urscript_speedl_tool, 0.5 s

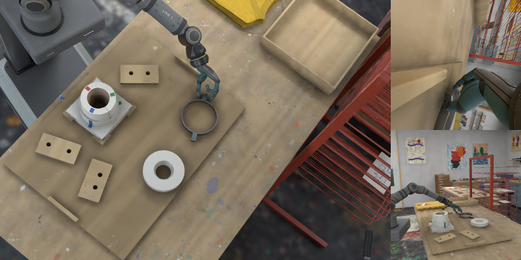R 251 1819 770, -18 66 -73, 97 0 -25, 20, tips 13 16 105, 13 62 105, 5 37 62. Base. Camera 1847, 11 94 33, 99 -12 0

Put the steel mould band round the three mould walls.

speedl(in_tool([0.000, 0.000, 0.000, 0.00, 0.00, 0.00]), a=5)
rq_move(220)
set_thumb([0.000, 0.014, 0.000])
set_index([0.000, -0.008, 0.000])
set_middle([0.000, 0.000, 0.000])
set_base([0.000, 0.000, 0.000])
